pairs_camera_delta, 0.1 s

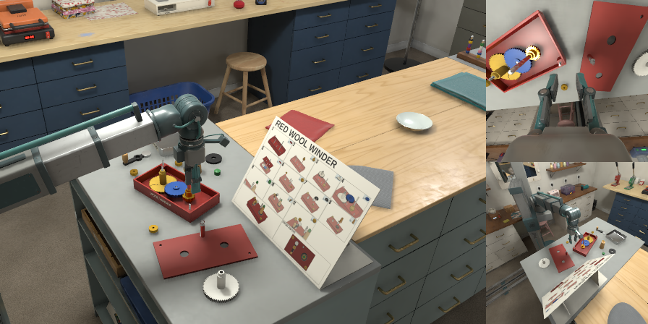R -140 60 1408, -3 83 56, 45 51 -73, 32. Base. Camera 986, 4 -83 -56

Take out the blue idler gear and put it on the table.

position x=-30 y=-54 z=+37 rotation rx=+0.2 ry=-5.4 rz=-3.6 | base forward=+0 left=+0 turn_left=+0.0
